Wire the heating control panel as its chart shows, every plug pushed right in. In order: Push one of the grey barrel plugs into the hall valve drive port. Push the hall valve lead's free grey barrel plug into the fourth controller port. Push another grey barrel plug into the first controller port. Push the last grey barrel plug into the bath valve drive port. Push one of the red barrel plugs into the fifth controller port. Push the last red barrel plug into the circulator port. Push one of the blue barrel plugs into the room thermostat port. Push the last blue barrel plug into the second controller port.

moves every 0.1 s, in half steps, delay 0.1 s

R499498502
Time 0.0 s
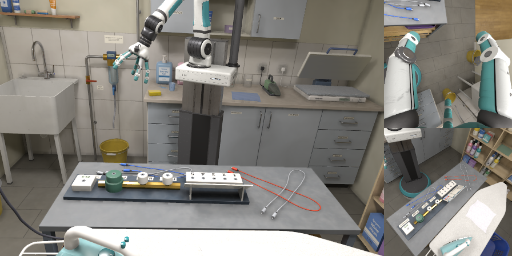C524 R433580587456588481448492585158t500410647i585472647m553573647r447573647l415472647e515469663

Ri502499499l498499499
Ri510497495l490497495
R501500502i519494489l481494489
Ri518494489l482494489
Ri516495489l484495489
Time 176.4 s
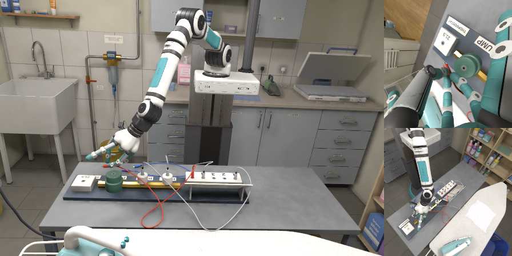C524 R435642480444581484578546458006t500490646i613464629m508509647r493508647l387464629e503514550

R499488510473506480500m489498495
R499488508473506478500m488498495
R499490510473508478500r512499496
R499490510473508478500r512499496
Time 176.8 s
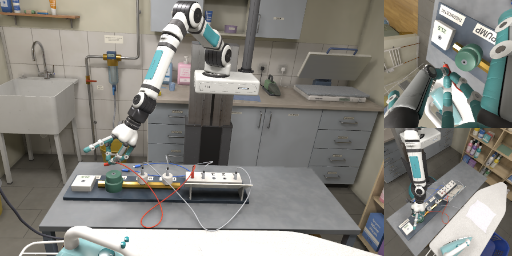C524 R435640481455584469581523446005t500490646i613464629m507508646r493508647l387464629e499509556

R499492510475508478500
R501492510477508478500m487498495
R503494510479506478500
R503496510482506477500
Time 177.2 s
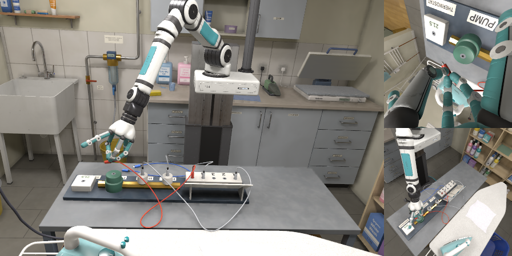C524 R435638482467583456579499439005t500490646i613464629m507509647r493508647l387464629e496506560

R503496510482506475500r512499495
R501496510480508473500m487497495
R501498510480508473500
R501502510482506473500
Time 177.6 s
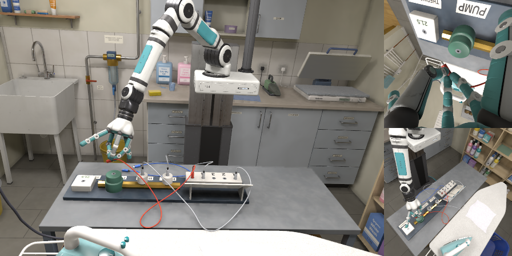C524 R436638483480581445573475437005t500490646i613464629m507509647r493509647l387464629e491507564

R501502508482506471500m487498495r513499495
R501504508484506471500m487498494
R501504508484506471500r513498494
R499506508484506471500
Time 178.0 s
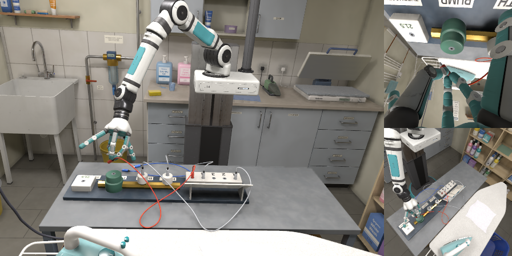C524 R436639484494577436562453438005t500490646i613464629m507508647r493509647l387464629e485511567

R497506508484504469500
R499508508486504469500m486498494
R498508506486504469500r514498494
R498508506486502469500t500500501r514497494
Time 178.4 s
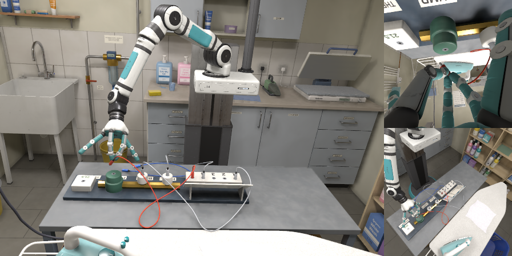C524 R436641485509569428546433442005t500490646i613464629m507508647r493509647l387464629e478517569

R498510506488500467500m486499494
R498512506490498469500
R500512506490498471500r514497493
R500508506492498477500
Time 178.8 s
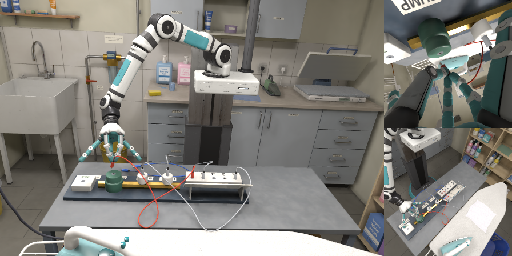C524 R436643486525559423528420448005t500490647i613464629m507508647r493509647l387464629e472528570

R500506504495498486500t500499500
R500502502497498492500
R500500502498500496500r515496493
R502498502
